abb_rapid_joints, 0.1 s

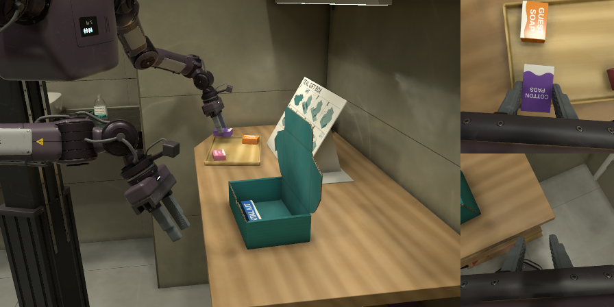R joints -30 36 -19 128 1 -62 39, 372 -202 138, 51 -1 -86, 0 -100 1, 36. L joints -17 48 52 41 -68 -26 3, 232 713 62, 33 -1 -94, -4 -100 0, 44. Torso joints 933. Base. Camera 641 -886 556, -22 91 -34, 98 22 -3
T_ROB_R: MoveAbsJ [-29.7,36.4,-18.6,128.0,1.4,-61.7,38.8], vmax, fine, tool0;
T_ROB_R: g_MoveTo 36.1;
T_ROB_L: MoveAbsJ [-17.0,47.6,52.0,40.6,-68.2,-25.7,3.1], vmax, fine, tool0;
T_ROB_L: g_MoveTo 43.8;
Set_torso [932.7];
Set_base [0.0,0.0,0.0];

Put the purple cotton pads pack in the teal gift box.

T_ROB_R: MoveAbsJ [-29.9,36.3,-18.3,128.0,1.2,-61.6,38.9], vmax, fine, tool0;
T_ROB_L: MoveAbsJ [-20.3,43.6,54.7,50.2,-69.9,-27.2,8.3], vmax, fine, tool0;
T_ROB_L: g_MoveTo 40.3;
Set_base [0.0,0.1,0.0];
